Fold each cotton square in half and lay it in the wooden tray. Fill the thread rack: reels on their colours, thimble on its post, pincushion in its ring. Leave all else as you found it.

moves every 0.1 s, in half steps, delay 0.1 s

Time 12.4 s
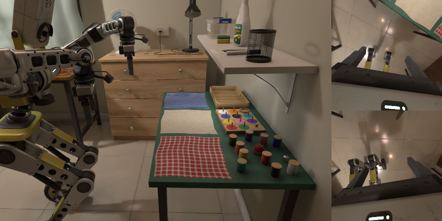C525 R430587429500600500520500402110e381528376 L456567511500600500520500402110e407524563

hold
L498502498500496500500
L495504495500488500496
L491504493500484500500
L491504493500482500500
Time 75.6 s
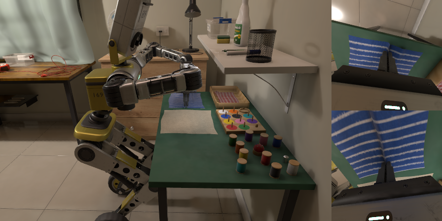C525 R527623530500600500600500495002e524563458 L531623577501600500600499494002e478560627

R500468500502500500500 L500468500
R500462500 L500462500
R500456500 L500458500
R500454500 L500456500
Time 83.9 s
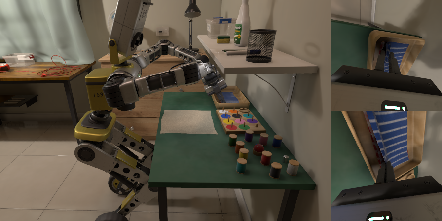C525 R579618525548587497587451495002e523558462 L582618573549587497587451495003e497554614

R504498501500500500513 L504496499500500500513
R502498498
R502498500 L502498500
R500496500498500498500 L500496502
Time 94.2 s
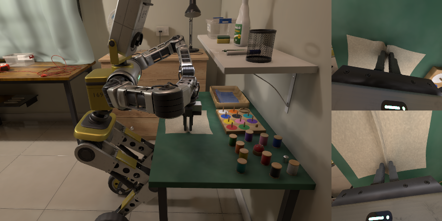C525 R523623462500600500600500495013e502560393 L526623509500600500600500495012e518544576

R500506498500500500494 L502506502500500500494
R502506500500500500495
hold
R500508498
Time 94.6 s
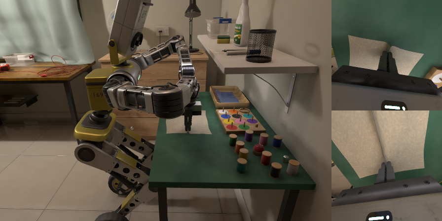C525 R523623462500600500600500495002e501560393 L526623509500600500600500495003e518544577

hold
hold
R502506498
hold
hold
hold
hold
hold
hold
hold
L500508500
hold
L502506502
hold
hold
hold
hold
L500508500
hold
hold
L502506502
hold
hold
hold
hold
hold
L500508500
hold
hold
L502506502
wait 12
L500508500
hold
L502506502
hold
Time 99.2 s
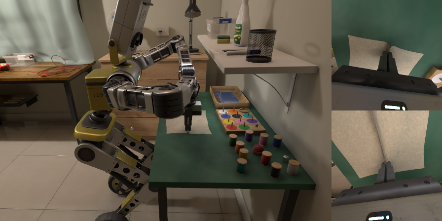C525 R523623462500600500600500495002e501560393 L526623509500600500600500495003e518544577

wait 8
L500508500500500500497
hold
hold
hold
hold
R500498500498502500500 L500500502
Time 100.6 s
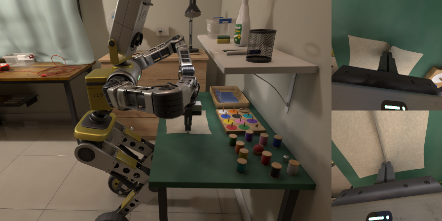C525 R523623462500600500600500495002e501560393 L526623509500600500600500495002e518544577

R500490500 L500490502
R500478500 L500476500502502500500
R500466498 L500466500
R500458498 L500460500500500500500
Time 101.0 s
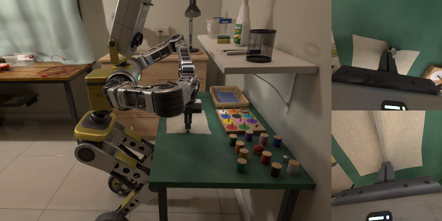C525 R523619461500600500600500494002e501558393 L526619509500600501600500494002e517542577

R500454500 L502456500
R500454500 L500454500
R500454502 L500452502
R501452508500500498500 L503452509500500498500
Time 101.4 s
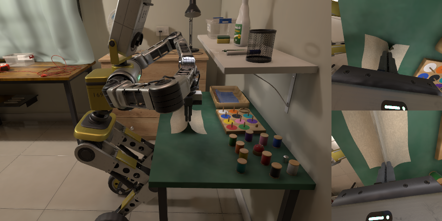C525 R523607462501600500600499494002e500554393 L526607509500600500600500494002e515539579

R504450515499500494500e502470512 L504452515501500494500
R505450523500500490500e506464523 L505450523500500490500
R505452533498500488500 L505450533500500488500
R509456544498500486500 L507454544500500486500
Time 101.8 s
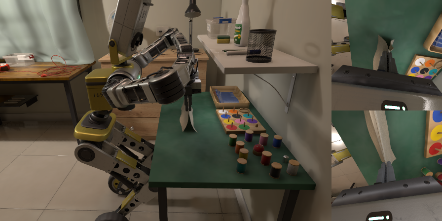C525 R524596468509600499599491494002e502547398 L527596515508600500599492494002e509534585

R512460554499500482500 L512460554499500482500e459482552
R514466567499500480500 L514468567499500480500e451490565
R518474578499500480500 L514474577499500480500
R521482588499500478500 L519482588501500480500
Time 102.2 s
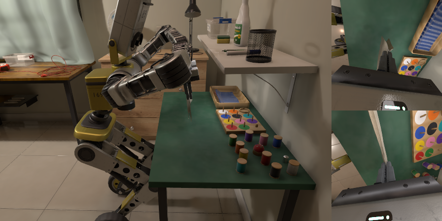C525 R527589483523597497597477494002e508539411 L530589531523597499597477494002e500532599

R522484592500500476500e525464587 L520484592499500478500
R522486592500500476500e518466590 L520486592500500476500
R524488591500498476500e512472589 L522486591500500476500
R530490582500498474500e507476584 L529488584500500474500
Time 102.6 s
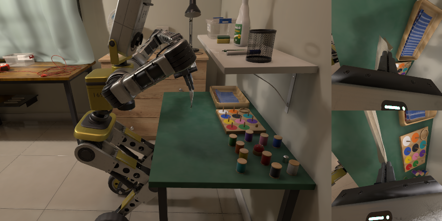C525 R532587501538592497592462495002e512532431 L535586548538592498592462495002e486540616

R537492575500500472500e502482577 L535490574500500472500
R545494564499500467500 L543494563499500467500
R550496556498500463500 L550496556497500465500
R554496553500498464500 L553496553500500464500
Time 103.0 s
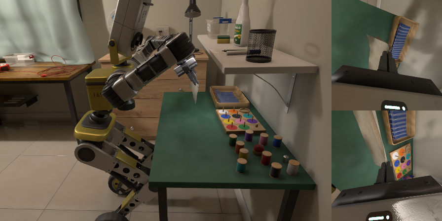C525 R543585517562578495578438496002e512529447 L546585565562579496578438495002e475552626

R555498549500498464500 L555498549500500462500
R558498541498500463500 L558498541498500463500
R563498534498500463500 L561498536497500465500
R569498523499500465500e496506538 L569498525497500465500
